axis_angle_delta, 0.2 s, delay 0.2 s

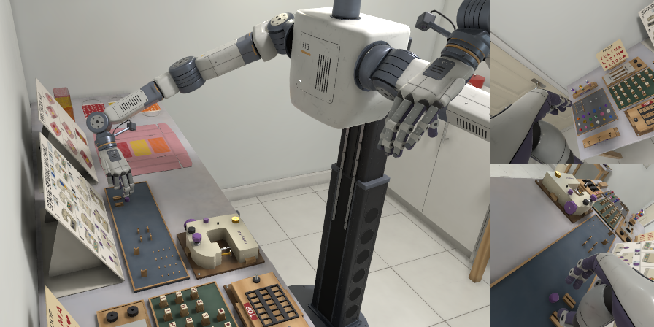R 575 -354 54, 0 0 -100, -11 99 0, 37, tips 15 21 124, 24 73 125, 6 73 125, -10 40 66, -22 39 60. L 320 473 535, 0 0 -100, -100 0 0, 96, tips 15 12 123, 21 -106 124, 4 -106 125, -13 -107 122, -28 -104 102. Base. Camera 939 921 859, -48 -74 -48, -85 53 4

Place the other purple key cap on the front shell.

right position: -0.8 0.0 -2.3; rotation: -0.17 -0.02 -0.99 0.5; gripper: 2.6; thumb: 0.0 0.5 0.0; index: 0.0 -0.6 0.0; middle: 0.0 -0.6 0.0; ring: 0.0 0.0 0.0; little: 0.0 0.0 0.0
left position: 0.0 0.0 0.0
base: 0.0 0.0 0.0
